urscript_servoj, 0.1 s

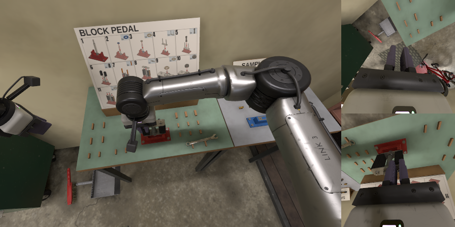R joints 92 10 -96 99 91 -85 -91, 455 50 140, 0 0 -100, 2 100 0, 9. L joints 108 69 -105 115 96 -79 5, 470 345 203, 13 -11 -98, -65 -76 0, 15. Torso joints 277. Base. Head -8 60. Camera 226 -10 609, 49 -7 -87, -14 -99 0
servoj([1.6024, 0.1817, -1.6697, 1.7220, 1.5901, -1.4771, -1.5880]) # right
rq_move(229) # right
servoj([1.8786, 1.2087, -1.8305, 2.0108, 1.6671, -1.3771, 0.0867]) # left
rq_move(214) # left
set_torso([0.277])
set_base([0.000, 0.000, 0.0000])
set_head([-0.1444, 1.0492])

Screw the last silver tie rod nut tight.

servoj([1.5928, 0.1660, -1.6611, 1.7019, 1.5824, -1.4755, -1.1728]) # right
rq_move(235) # right
servoj([1.8795, 1.2094, -1.8302, 2.0098, 1.6677, -1.3783, 0.0852]) # left
set_base([0.000, 0.000, 0.0001])
